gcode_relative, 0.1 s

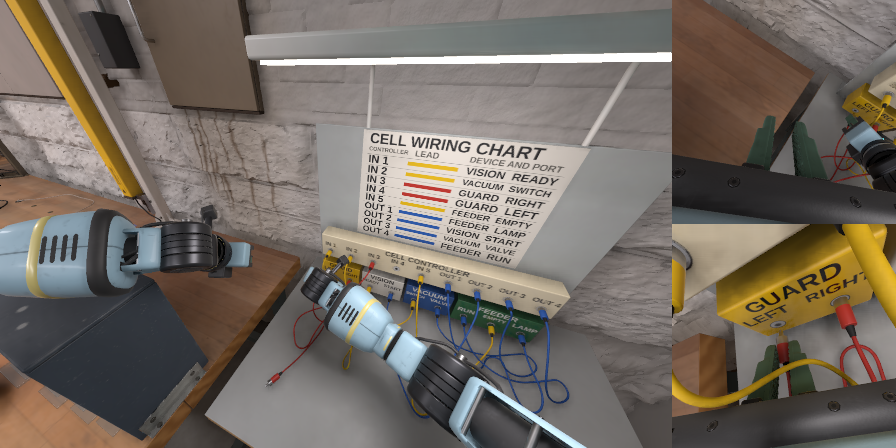R 610 28 59, 70 -6 -71, -38 -88 -30, 13. L 507 233 254, 66 -1 -75, 0 -100 1, 21. Base. Head 0 34. Camera 98 -1 641, 83 0 -56, 0 -100 0

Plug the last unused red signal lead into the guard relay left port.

T1 G91 G1 X5.1 Y-2.3 Z0.4 A0.0 B0.0 C0.0 S0.0
